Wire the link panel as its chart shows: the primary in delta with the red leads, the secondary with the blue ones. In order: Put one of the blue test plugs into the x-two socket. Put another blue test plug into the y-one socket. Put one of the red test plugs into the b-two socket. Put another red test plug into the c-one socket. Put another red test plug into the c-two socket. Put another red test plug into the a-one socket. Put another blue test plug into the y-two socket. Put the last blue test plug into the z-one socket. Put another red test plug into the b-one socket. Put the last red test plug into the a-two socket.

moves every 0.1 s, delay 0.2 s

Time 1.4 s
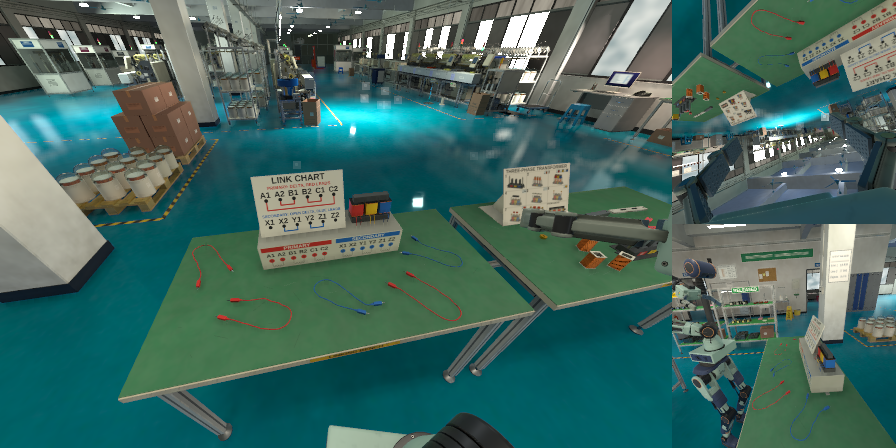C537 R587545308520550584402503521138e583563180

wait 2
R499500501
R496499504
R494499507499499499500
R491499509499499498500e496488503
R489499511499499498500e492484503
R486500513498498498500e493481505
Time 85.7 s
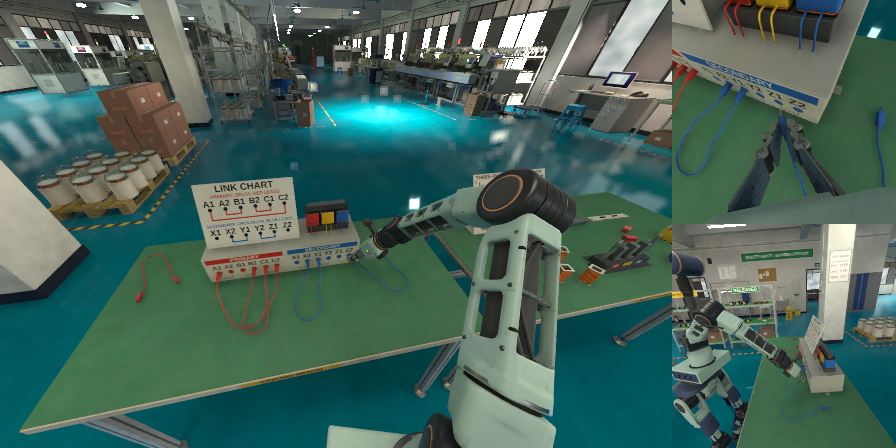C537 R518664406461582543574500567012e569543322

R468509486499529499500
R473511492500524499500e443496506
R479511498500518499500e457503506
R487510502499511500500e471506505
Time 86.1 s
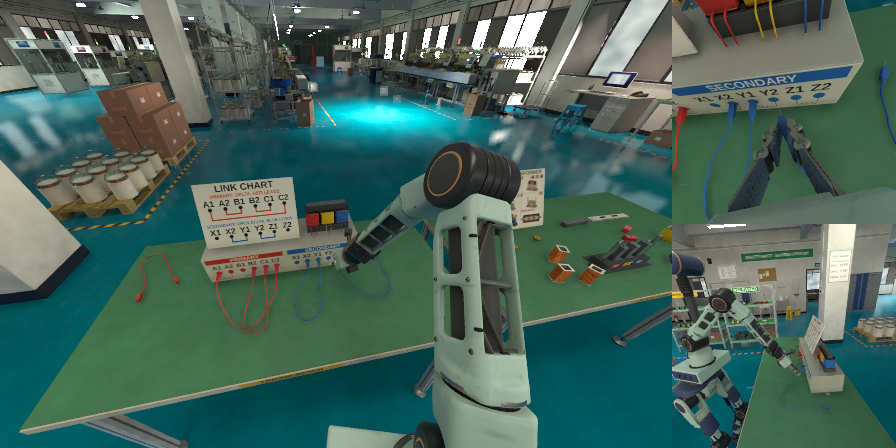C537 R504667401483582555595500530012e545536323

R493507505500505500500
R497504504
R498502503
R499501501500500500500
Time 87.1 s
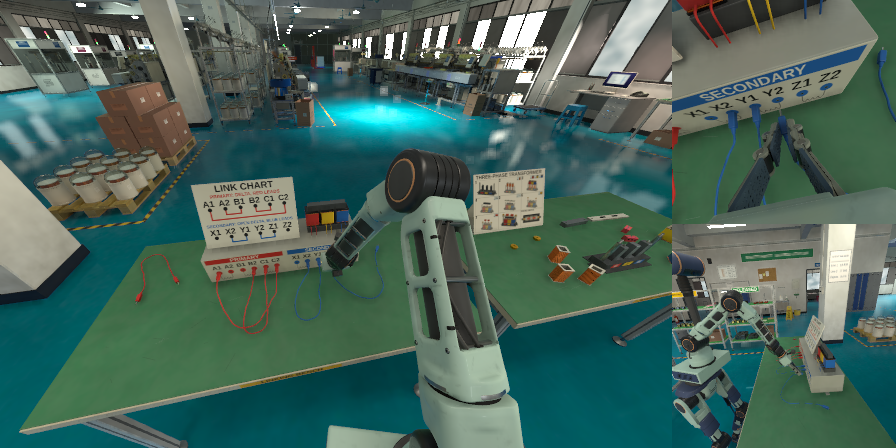C537 R500670402489582557598500519012e536539325

R499500507
R499500510
R498500509
R498500507
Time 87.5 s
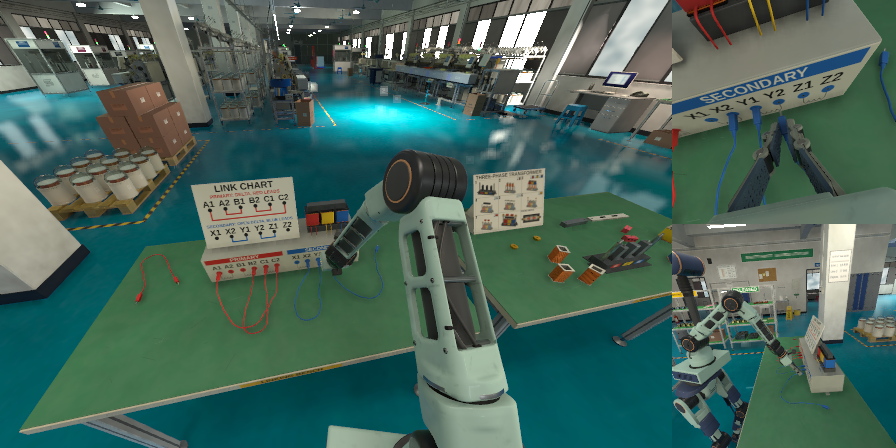C537 R500670405489582557598500519012e534540326

R499500508
R498500508
R498500509
R498501511
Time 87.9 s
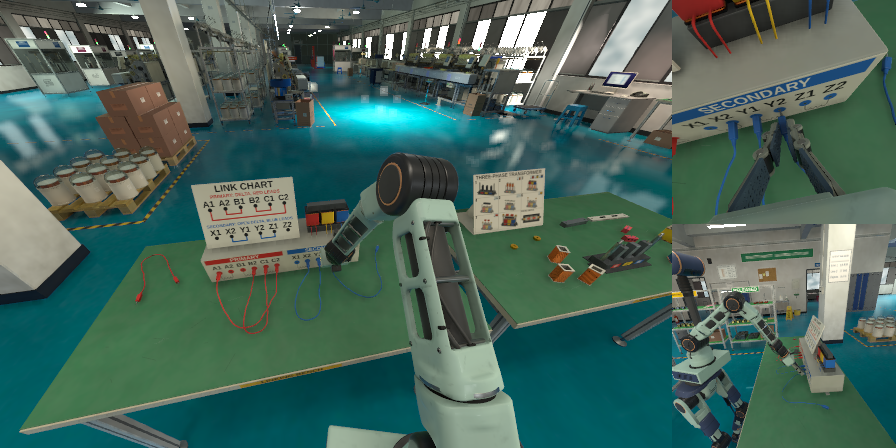C537 R499670408489582556598500519012e531541326

R498501511
R497501513
R497501511
R497501513
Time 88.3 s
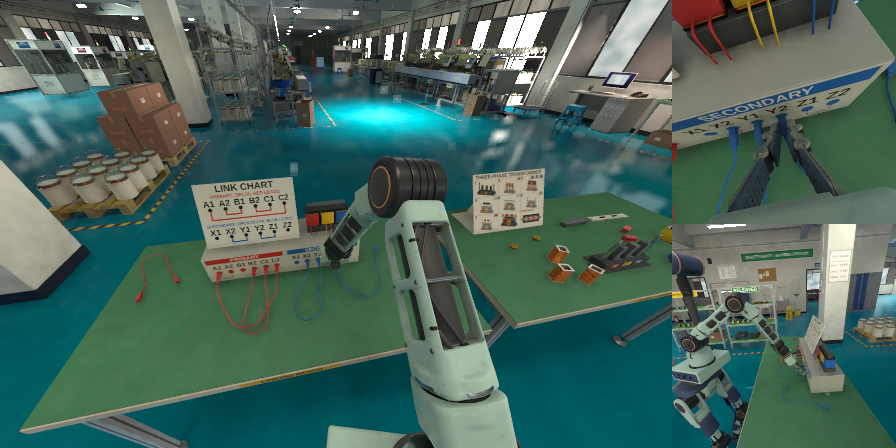C537 R498670411489582556598500519012e527541327

hold
hold
R498501511
R498500509
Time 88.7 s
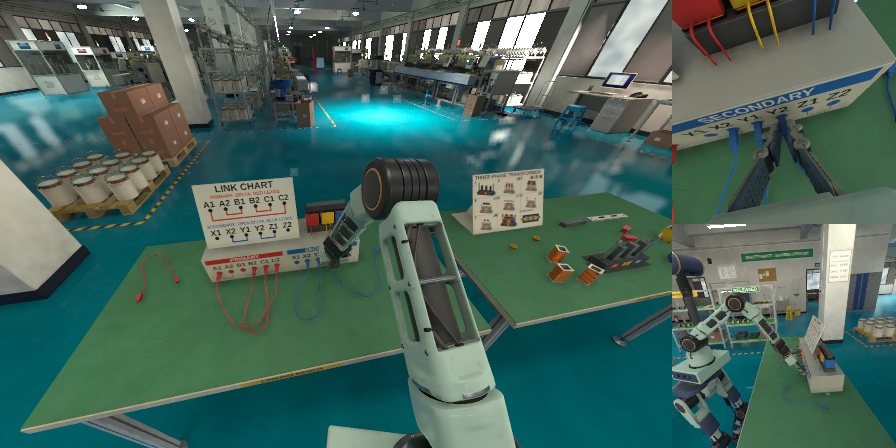C537 R498670412489583555598500519012e526541327

R499500506
R499500503
R500500501
R500500499
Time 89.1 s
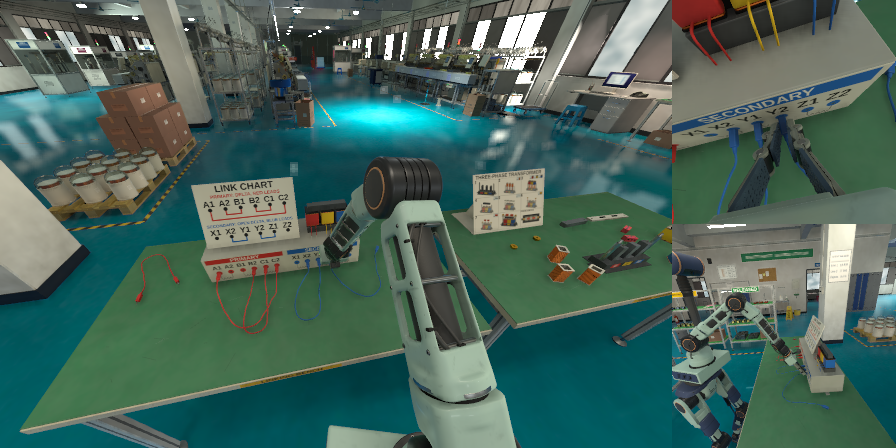C537 R498670411489582556598500519012e528541327

hold
hold
R500500499500500500516
hold
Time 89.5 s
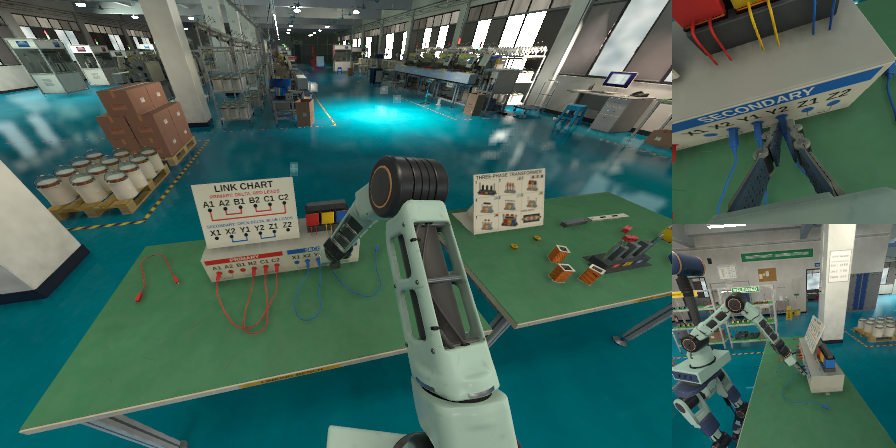C537 R499670410489582557598500519012e530541327

hold
hold
hold
R500499499
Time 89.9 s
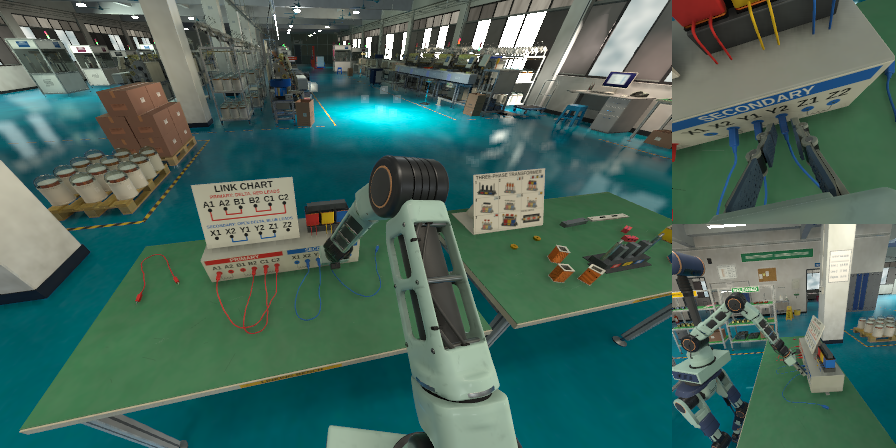C537 R499670410489582557598500519028e530541327

R501498498
R502494495
R505489492500501500500
R513485490500503500500
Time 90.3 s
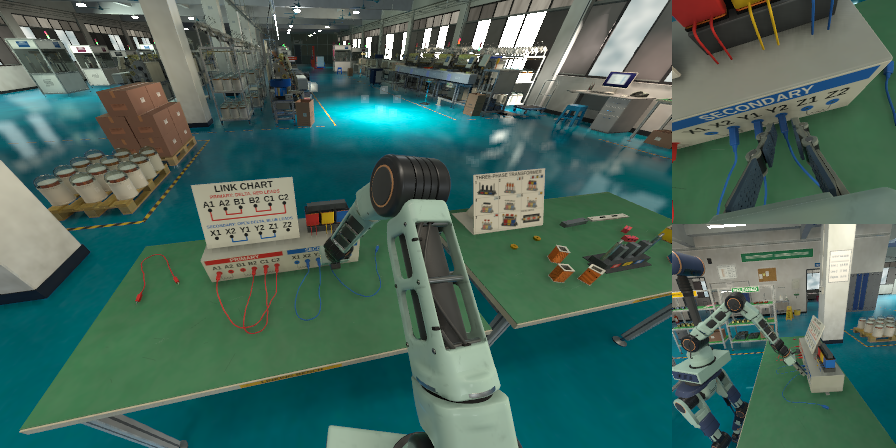C537 R499669409489582556598500519028e530540326

R523484489500505500500
R536484492500508500500e519483487
R547485495501511500500e521485488
R554489499501513500500e518488490
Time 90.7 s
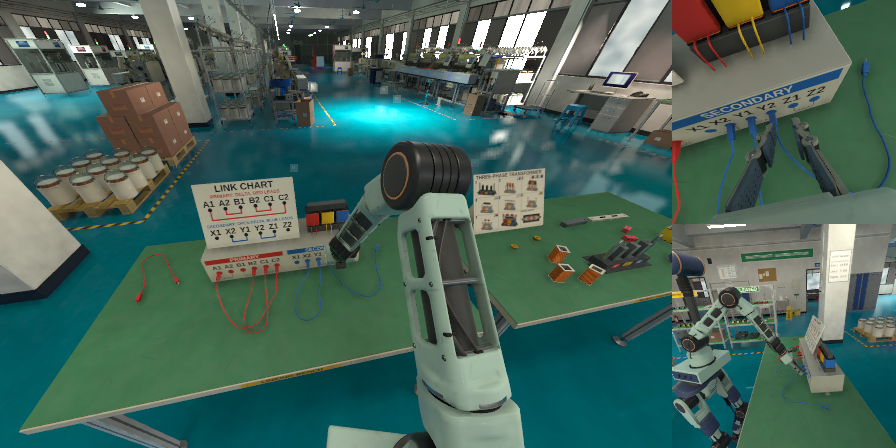C537 R509662405494582558599500511028e536533320

R559493502500514500500e517493493
R560500507500515500500
R559506511501515500500
R553511517501514499500
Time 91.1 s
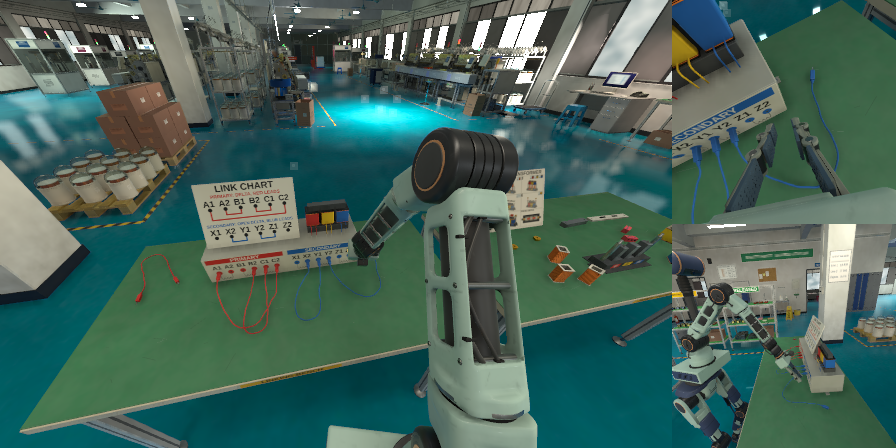C537 R534659405506581558599500490028e544530318

R548513523501514499500
R534513532500512500500
R521512539500509500500e470526522
R505507539501506499500e476525518
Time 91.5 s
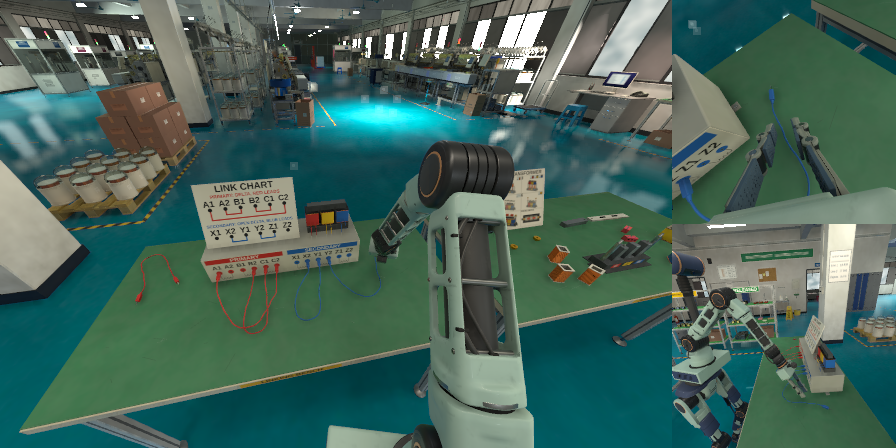C537 R555664415517581556595500470028e543537324

R497503534
R494502531500502500500
R495502531500503500500
R493504530
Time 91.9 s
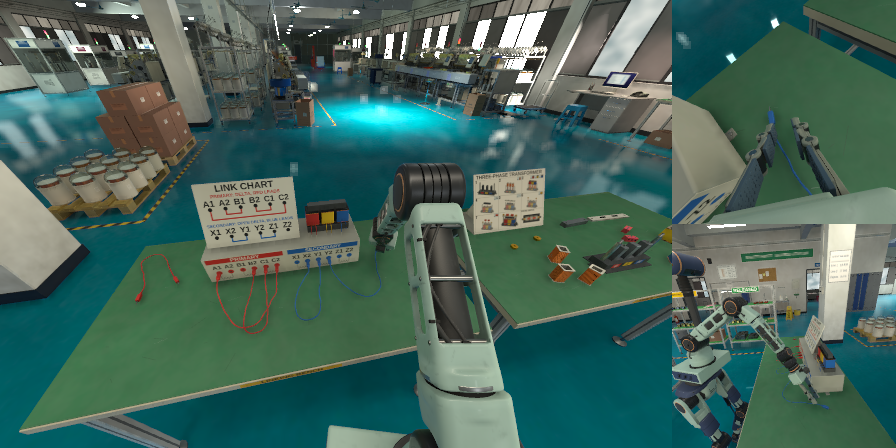C537 R556666431521580555593500464028e542547331

R493503525501501500500
R497501515
R498499507
hold
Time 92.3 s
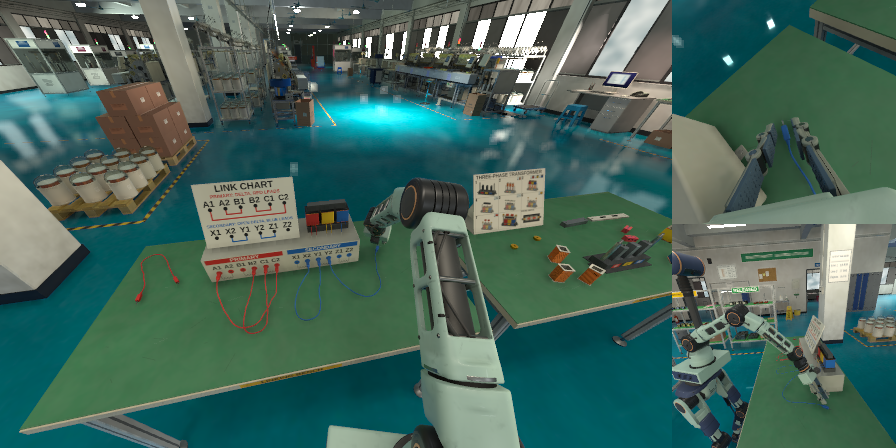C537 R554668440523580555592500461028e546556335

R500501500500500500500
hold
R500500500
hold
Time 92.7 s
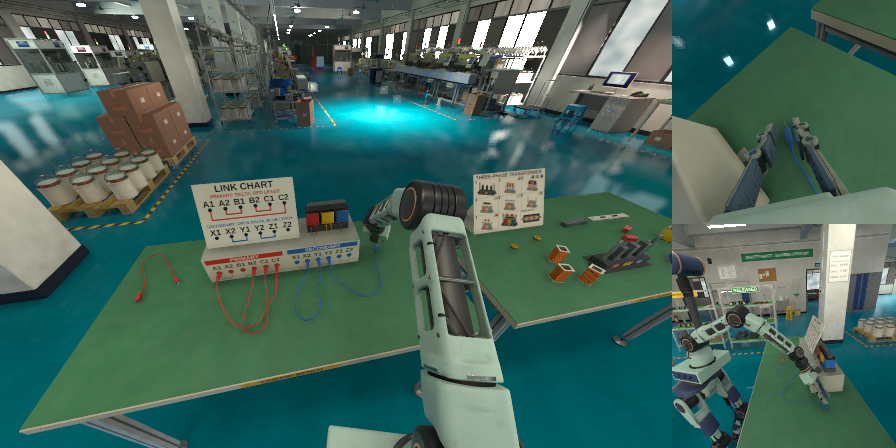C537 R554668441523580555592500461028e546556335

hold
R500503499
R500507499
R499514498500499500500
R498520497
R499522496500499500500
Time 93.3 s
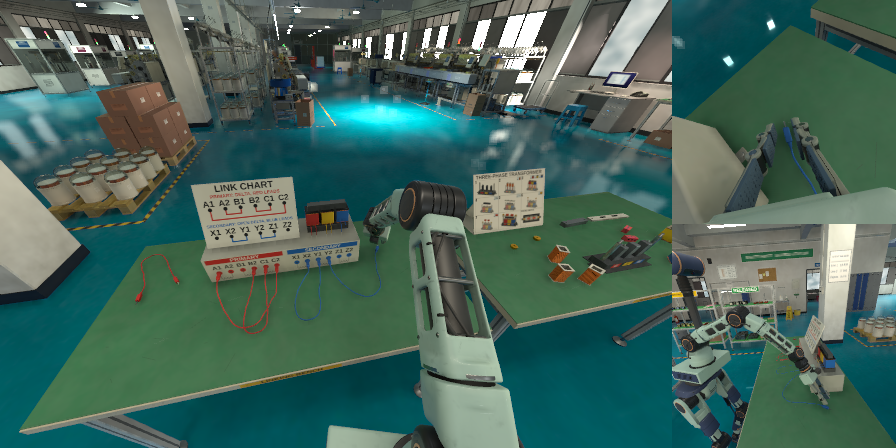C537 R554670441523580555592500462028e545558336

R500520497500499500500e489510505
R500515499e490509504
R499511500
R500508500
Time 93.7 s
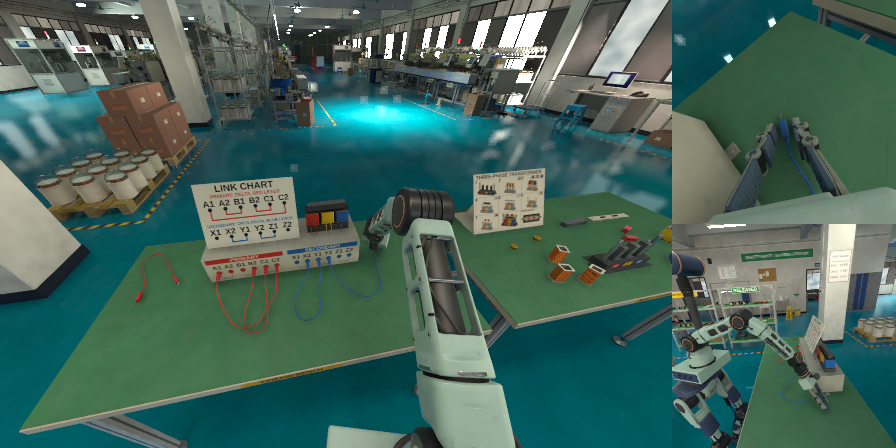C537 R553679440522580555593500463028e541562338

R500504501
hold
hold
R501504500500500500472
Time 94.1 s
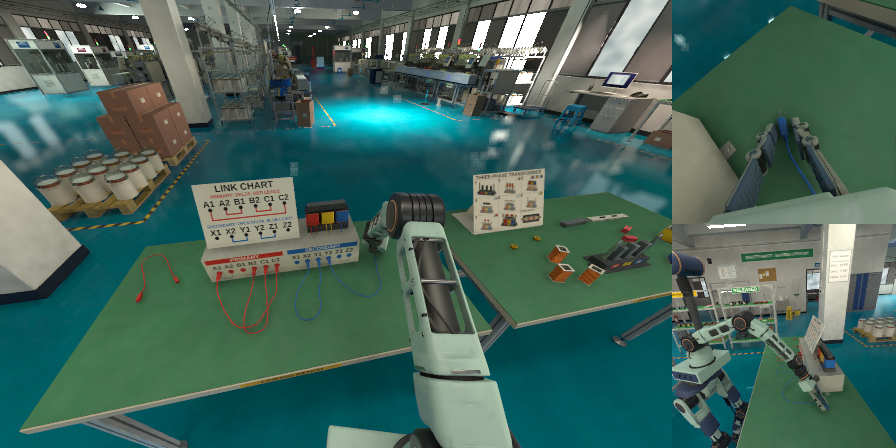C537 R553681440522580556593500463028e541563339

hold
R500504501
hold
hold
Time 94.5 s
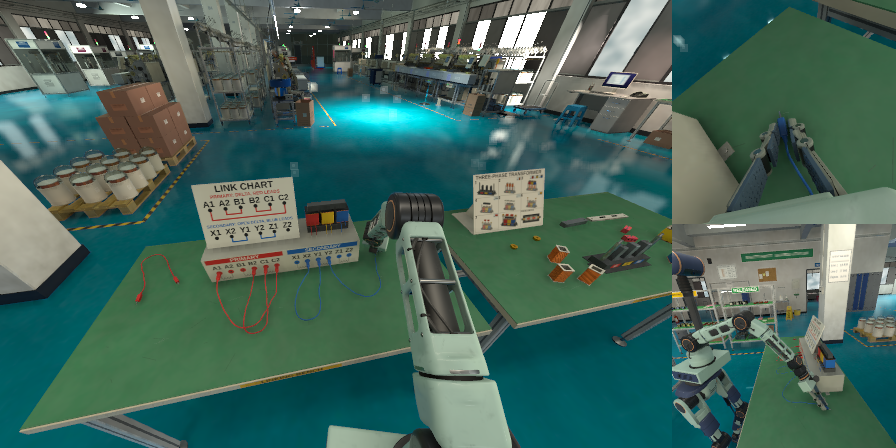C537 R554681440523580556593499463012e540563339

hold
hold
hold
R498502500
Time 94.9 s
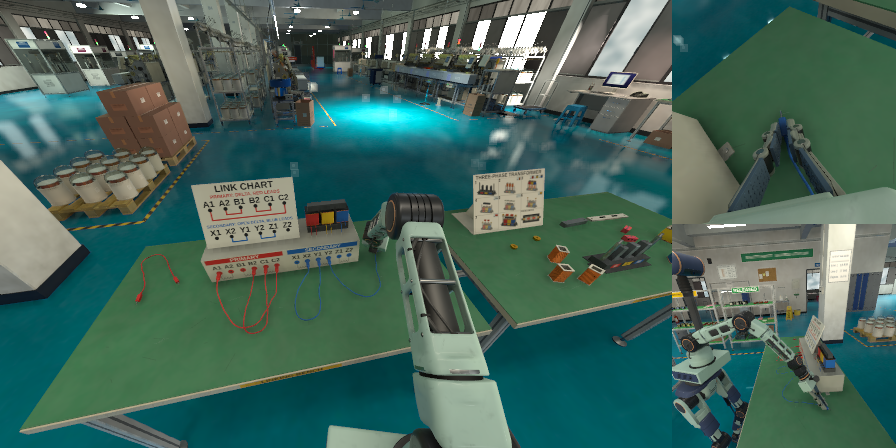C537 R554681440523580556593499463012e540563339

R498500499
R497494498500499501500
R498488495
R501482486
R502482477500499500500
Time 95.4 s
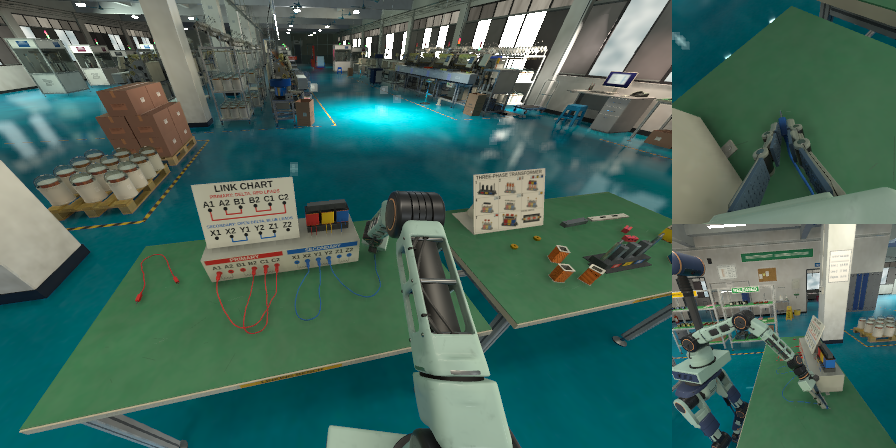C537 R553678439522580556593500464012e540560337

R502486473500498500500
R504492472499498499500e486478488
R505495471499498499500
R502493466499497500500
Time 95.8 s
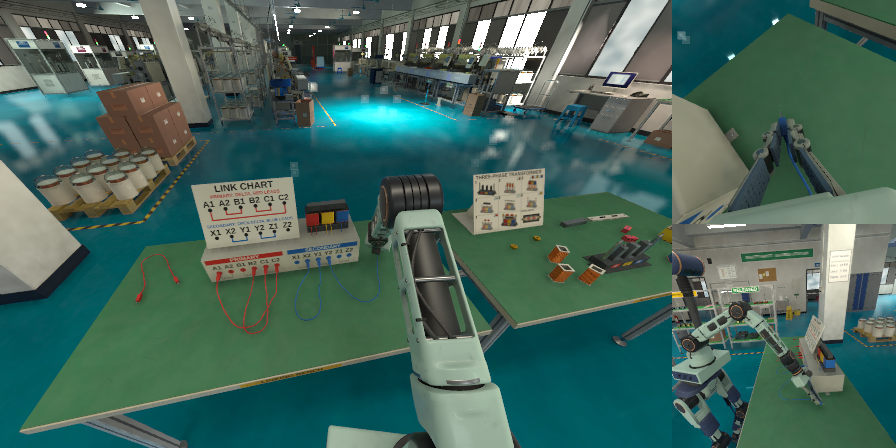C537 R554672428520580557594500466012e533549332

R496488459500494501500
R483482458500490501500
R469478464500487500500
R458481472499485500500
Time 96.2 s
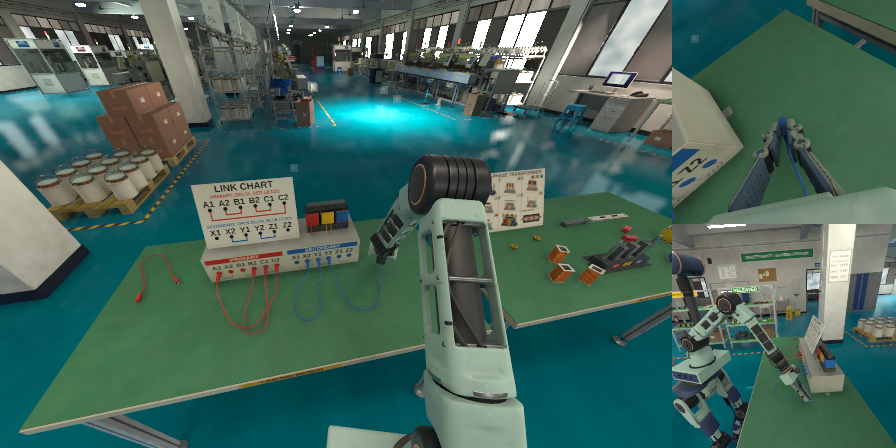C537 R551667411515580559597500475012e548537324

R450489479499483500500e501487488
R447498486499482500500
R447508493500482500500
R452516498500485500500
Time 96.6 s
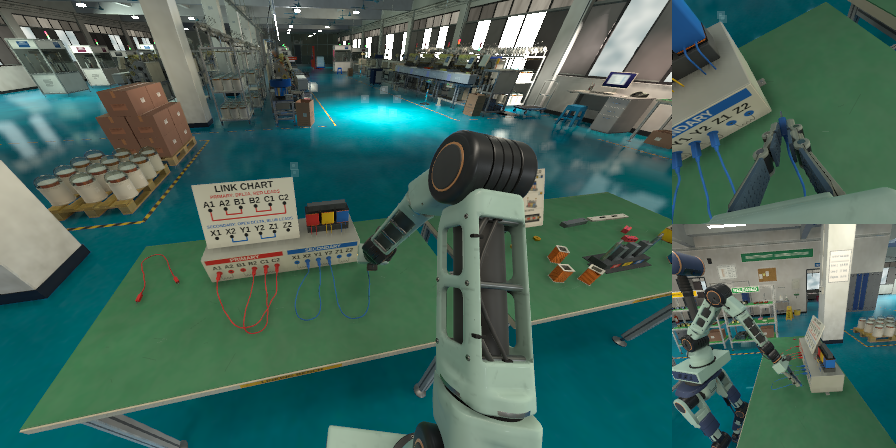C537 R530662401501580560600500499012e548531318

R463518504500489501500
R473515507500492501500
R486510508500495500500
R493506507
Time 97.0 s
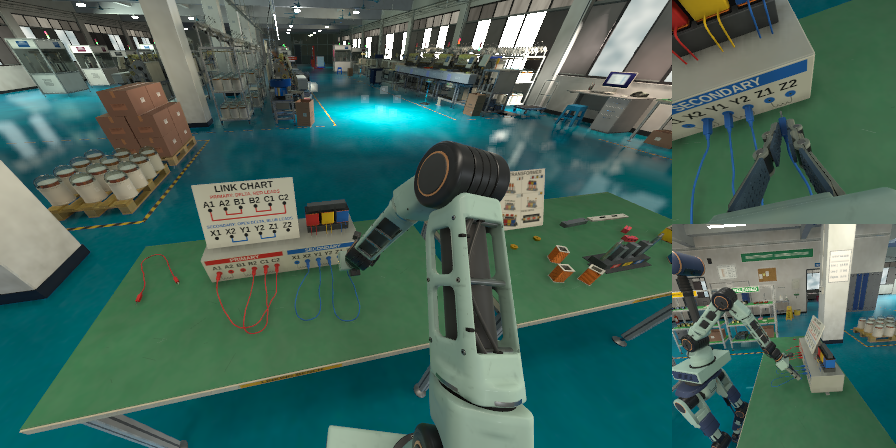C537 R513669402490580559599500517012e546537324

R497503504
R500502502
hold
hold
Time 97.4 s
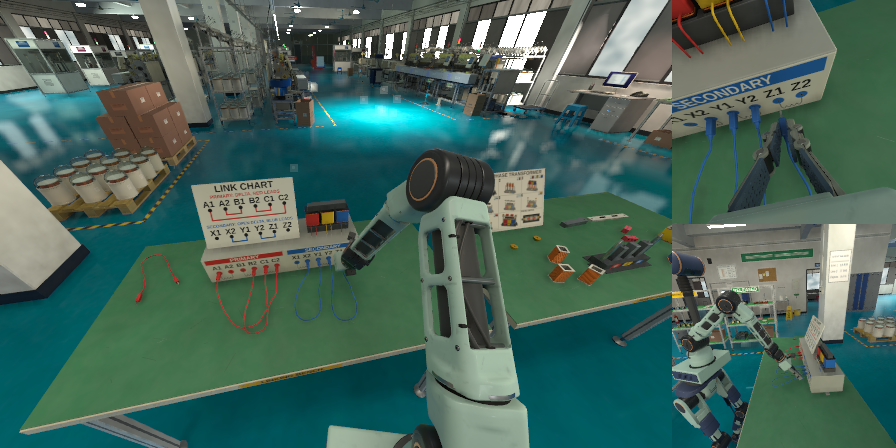C537 R511670405489580559598500519012e544539326

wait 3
R500500501
R499500504
R498500507
R498500510
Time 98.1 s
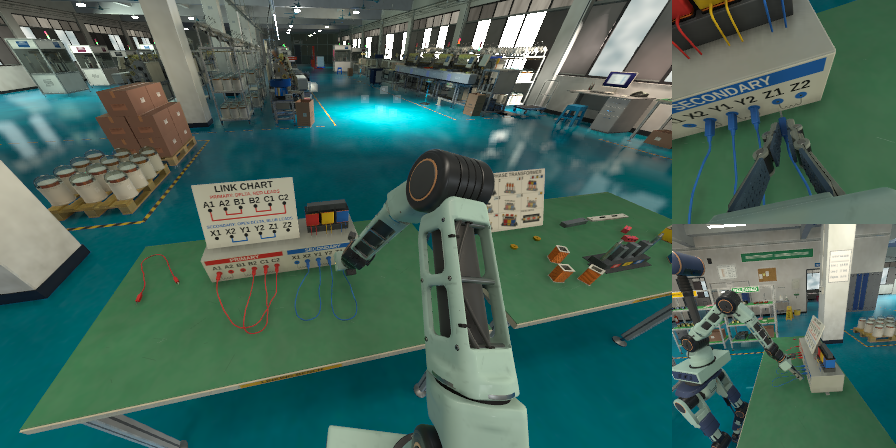C537 R511671405489580559598500519012e544540326

R498500509
R498500508
R498500507
R498499508
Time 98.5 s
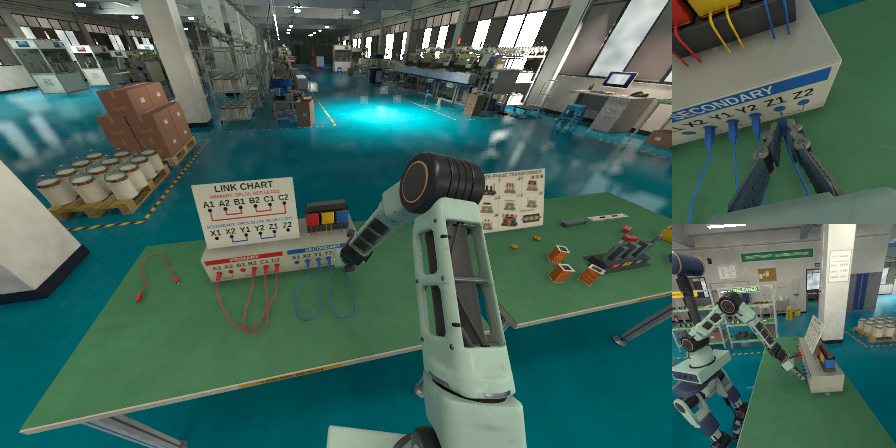C537 R511671409489580559598500519012e542541327

R498500509
R498500511
R498500512
R498500513
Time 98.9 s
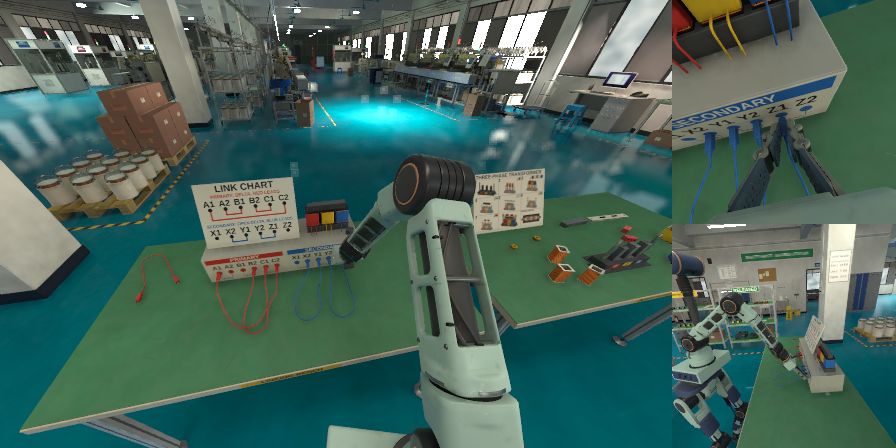C537 R510670413489581558598500519012e539542328

R498500511
R498500512
hold
hold
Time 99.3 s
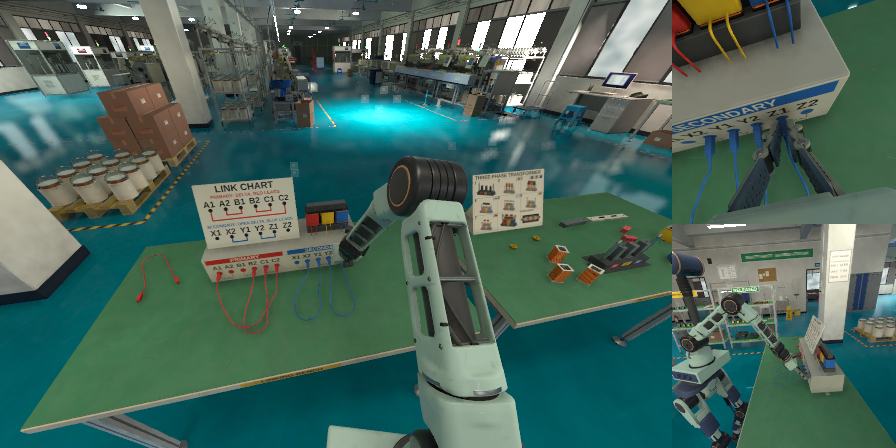C537 R509670414489581558598500519012e537542329

R498500511
R499500509
R499500506
R500500502
R500500500
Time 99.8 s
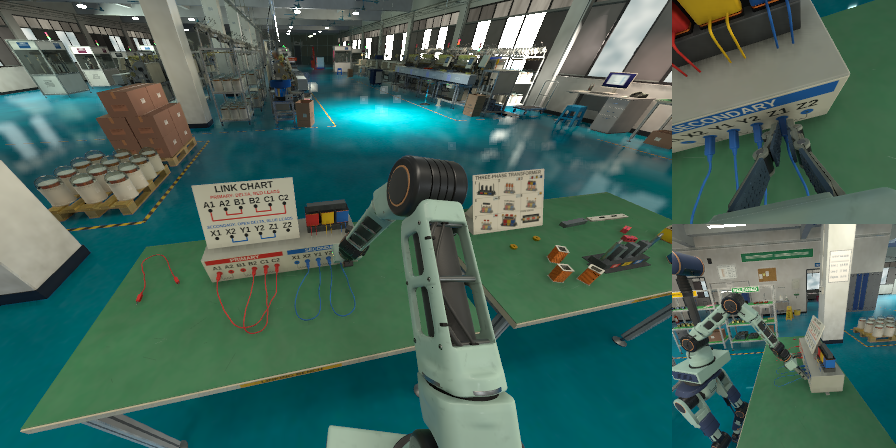C537 R510670414489581558598500519012e537542328

R500500499
hold
hold
hold
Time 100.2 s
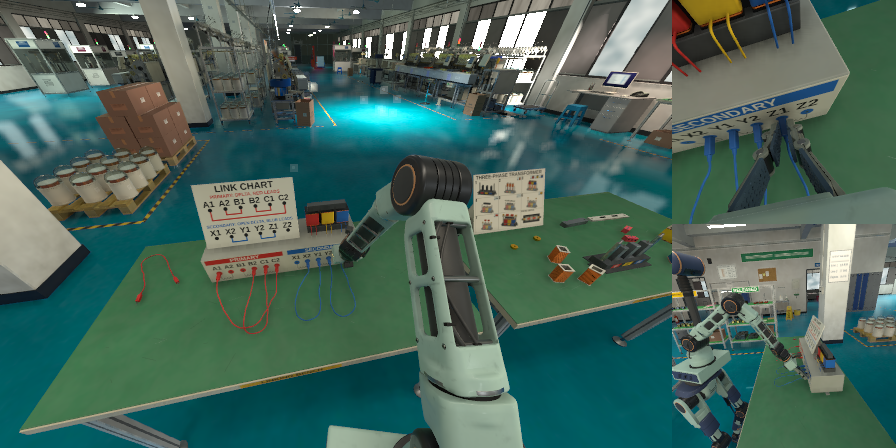C537 R510670413489580559598500519012e539542328

R501500499500500500516
hold
hold
hold
hold
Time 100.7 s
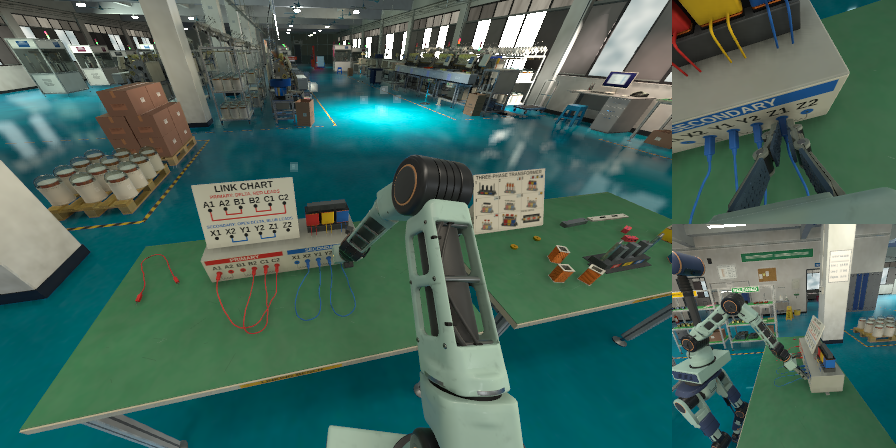C537 R510671413489580559598500519012e539542328

hold
hold
hold
hold
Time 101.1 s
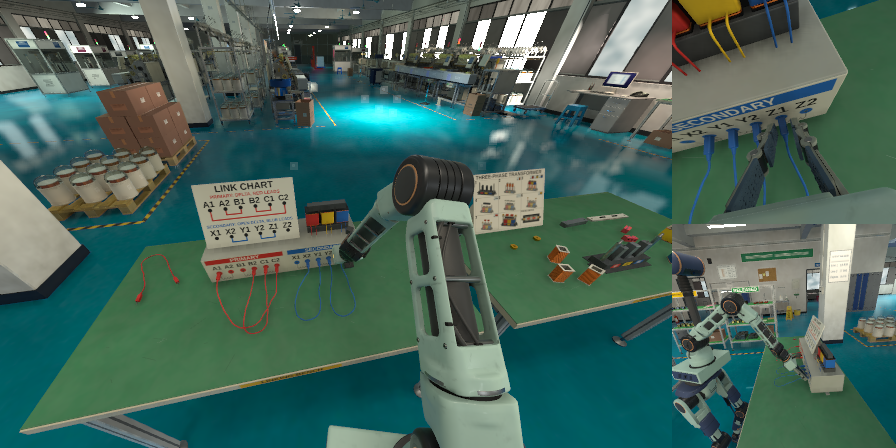C537 R510671413489580559598500519028e539542328

R500499499
R500497498
R501494494
R501491490500501500500
R501488487499505500500e495486489
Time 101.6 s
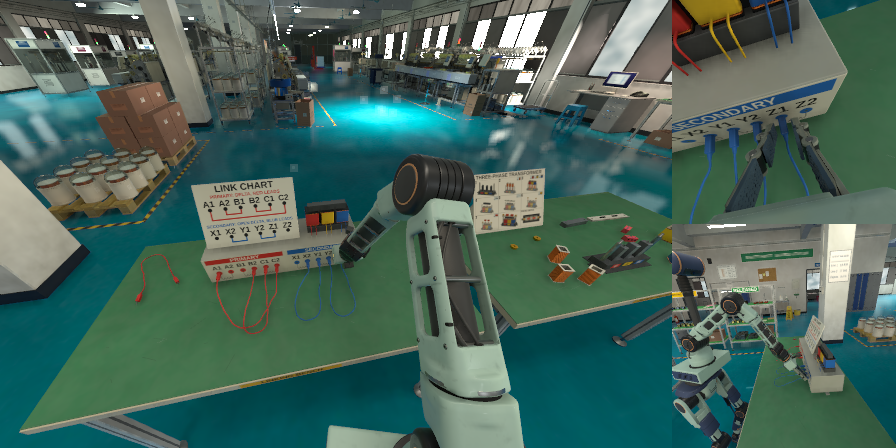C537 R510670412489580559598500519028e540540327

R500487484498510500500e481483486
R497491482497517500500e459484483
R496494482497523500500
R494495485497524500500e450493483
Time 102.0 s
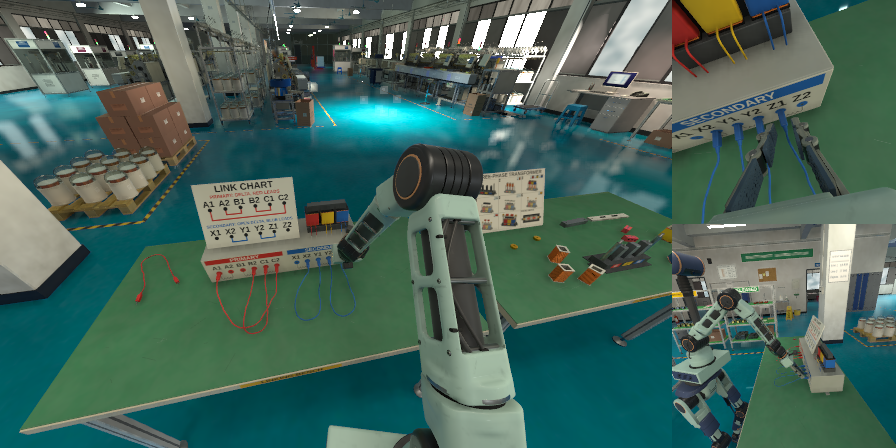C537 R510665406495581558600500507028e531534321

R495495487497524500500e471498491
R495498486496526500500e488503499
R495500484496529501500
R493499483496531502500
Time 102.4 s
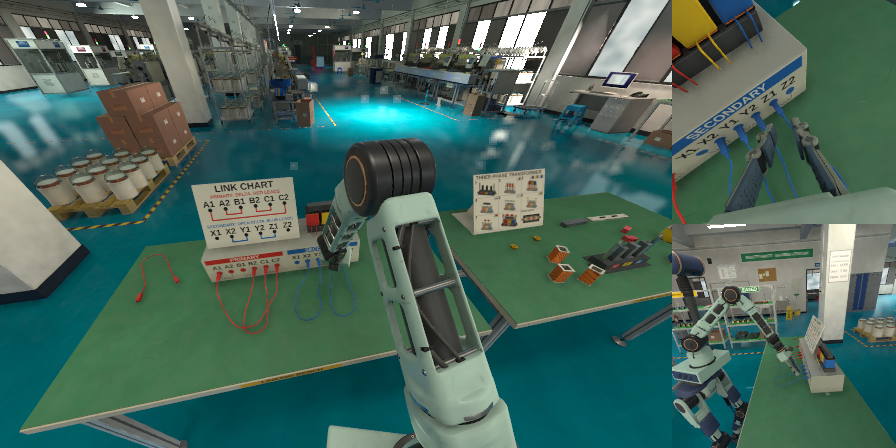C537 R508662400515584553596501472028e518532317

R493498483496531502500
R494498484496531503500
R494499484496531503500
R495499485497531503500
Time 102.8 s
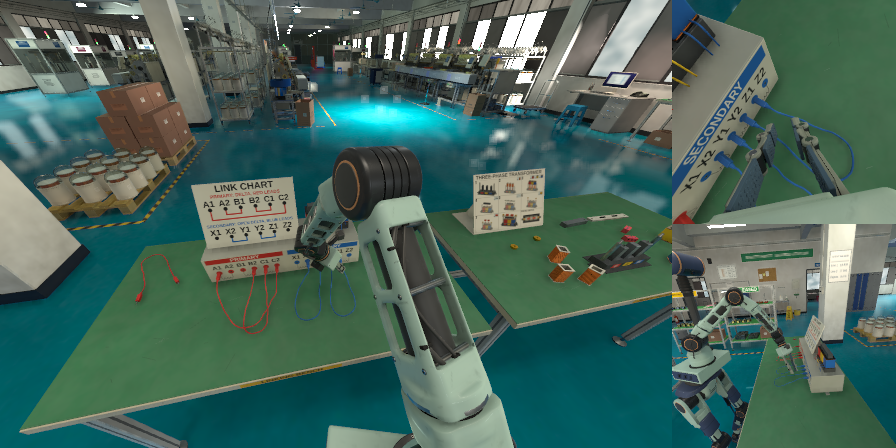C537 R505661392533587537573501432028e515536319

R495500486498531504500
R495500486498531504500
R497501486498531504500
R497502486499531504500
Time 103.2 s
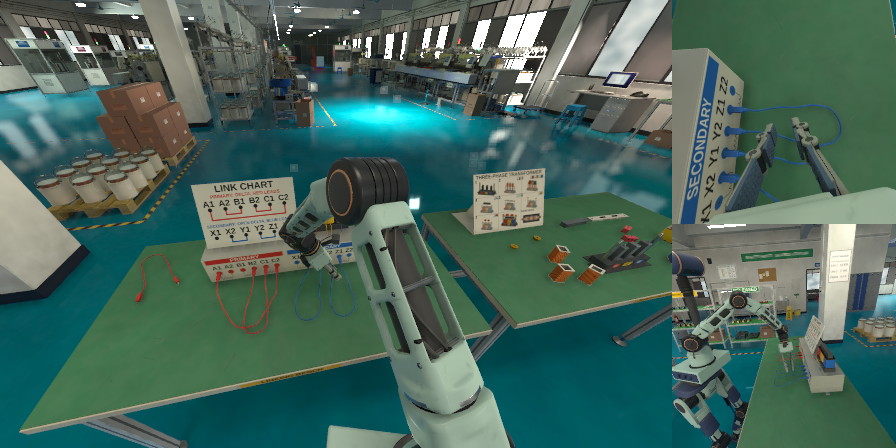C537 R502661386540590515533501406028e513541322

R497502485500531504500e506507508
R497501485500530504500e516507510
R498502486501530504500e521506510
R499502486501530504500e525505510
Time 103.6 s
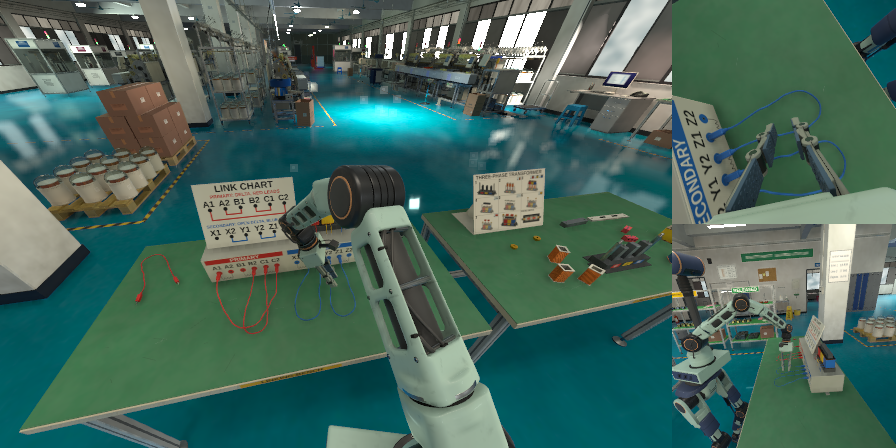C537 R501662379537593496486501401028e517544326

R498501486501529504500e529504509
R499501487501526503500e526502506
R499501489501521502500e518500503
R499501493501514502500e513500502
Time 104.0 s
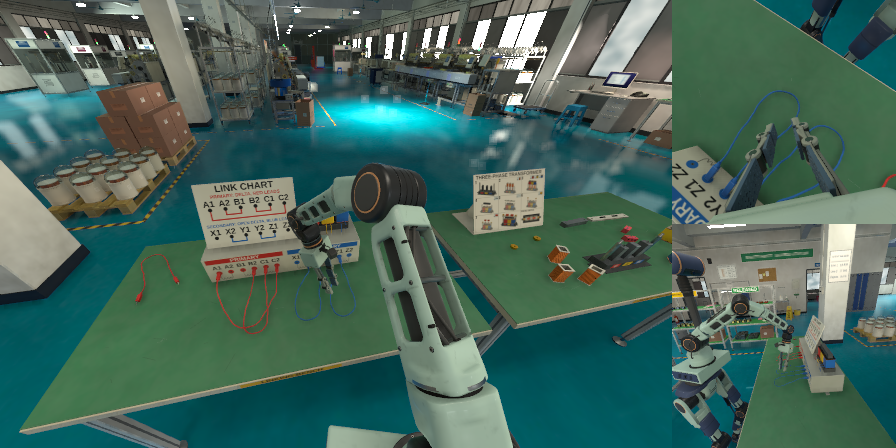C537 R500662373527595483445500417028e528546329

R500501497500507501500e510502502
R500500499500503501500
hold
hold
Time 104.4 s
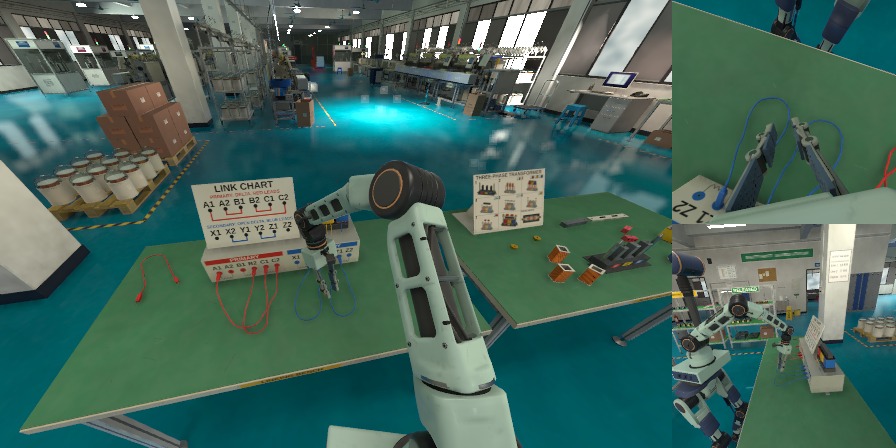C537 R500663370521596480430500428028e532546330

R500500500
hold
B500501500
B500503500
B499506500
B499508500
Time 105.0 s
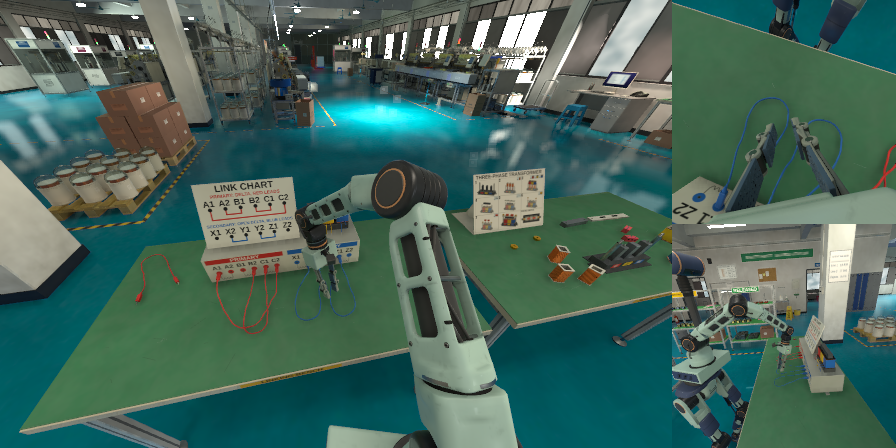C537 R500662370520596480430500428028e532546330

B499510500
B499512500
B498514500
B498516500
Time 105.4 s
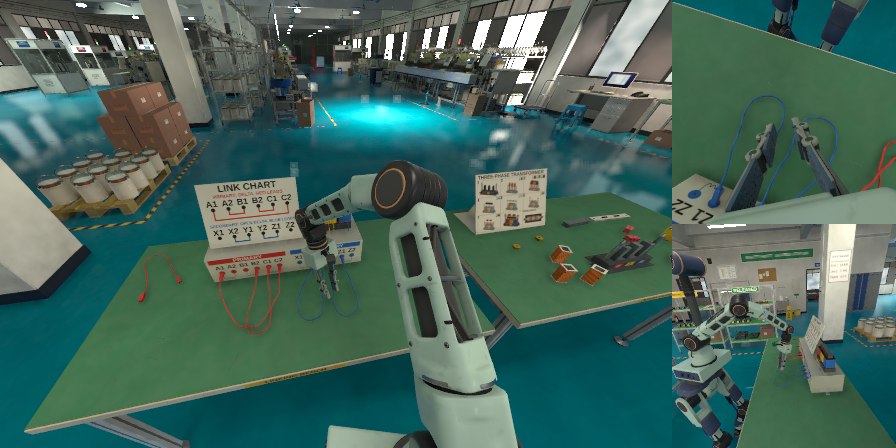C537 R500662370520596480430500428028e531546330

B498519501
B498521501
B498523500
B498524500
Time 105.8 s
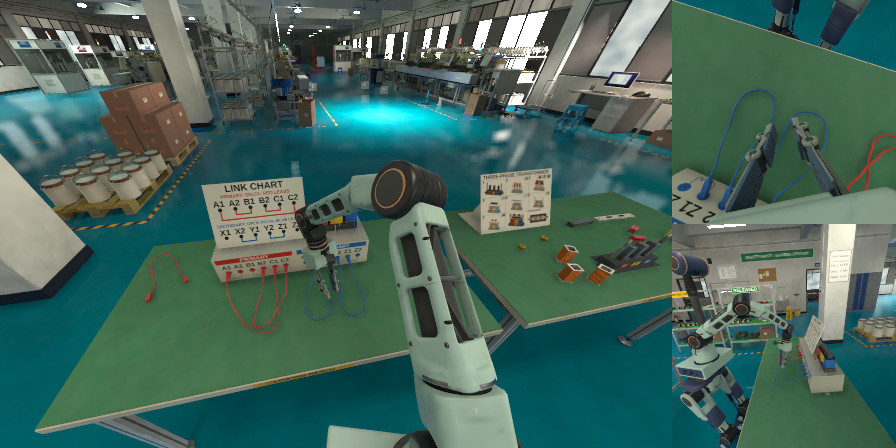C537 R500662370520596480430500428028e531546330

B497526500
B497528500
B497530500
B497530501
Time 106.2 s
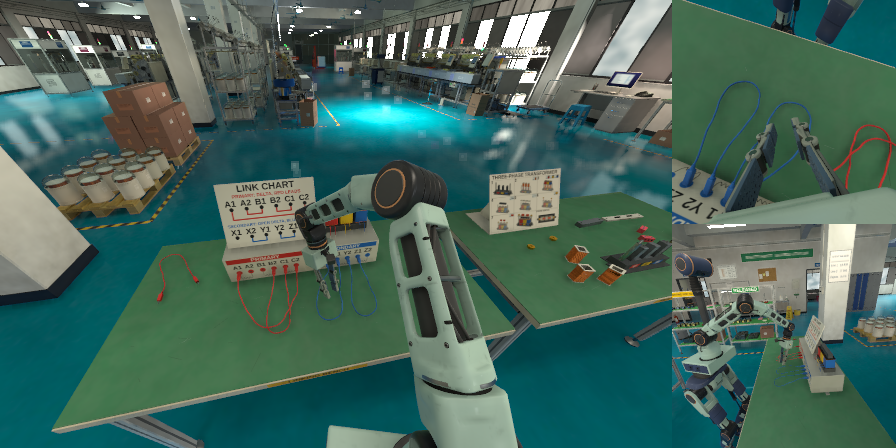C537 R500662370520596480430500428028e530546330

B496532501
B496533500
B496535500
B497536500
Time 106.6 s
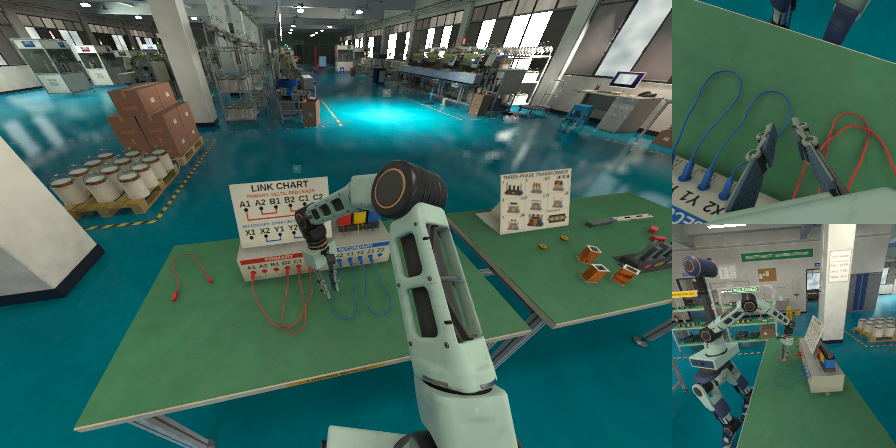C537 R500662370521596480430500428028e530546330

B496537501
B496538501
B496538500
B496539500
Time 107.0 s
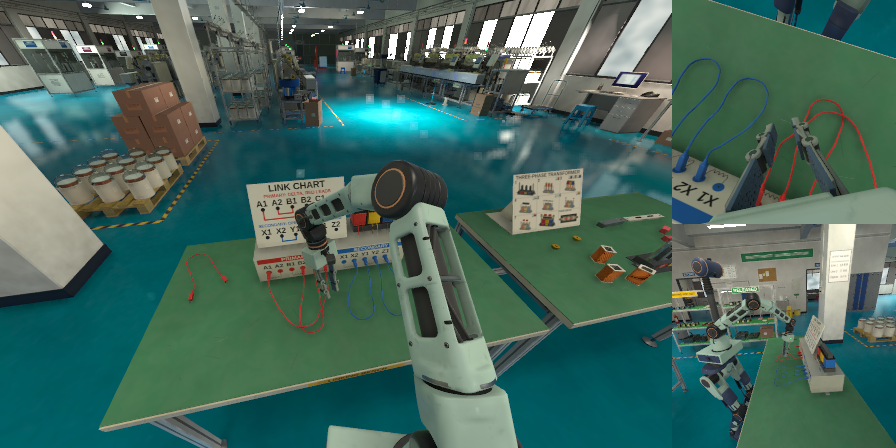C537 R500662370521596480430500428028e530546330

B496540501
B496540501
B496540500
B496540500
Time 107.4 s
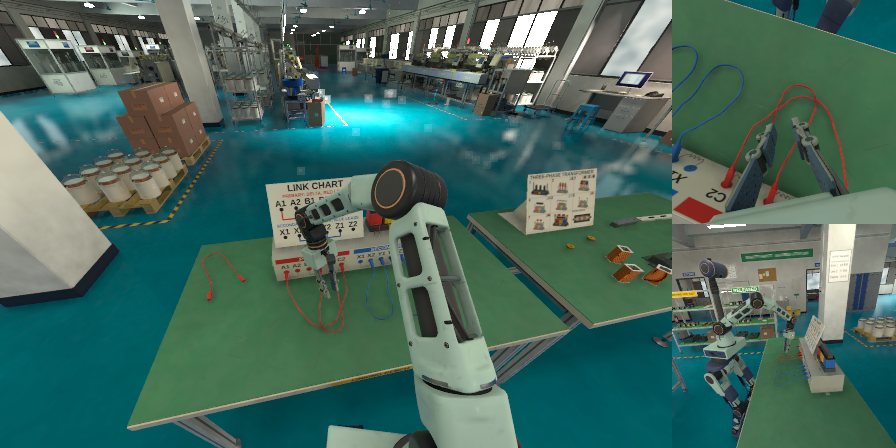C537 R500662370521596480430500428028e530546330

B496539500
B495539501
B495539501
B496539500
